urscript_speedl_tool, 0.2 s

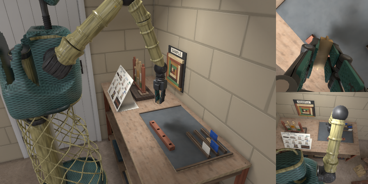R 140 652 1191, 1 100 0, 82 -1 -57, 21. Base. Camera 1670, -1 44 90, 100 2 0

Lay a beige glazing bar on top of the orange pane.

speedl(in_tool([0.150, -0.171, -0.087, 0.02, 0.01, -0.24]), a=5)
rq_move(254)
set_base([0.000, 0.000, 0.00])
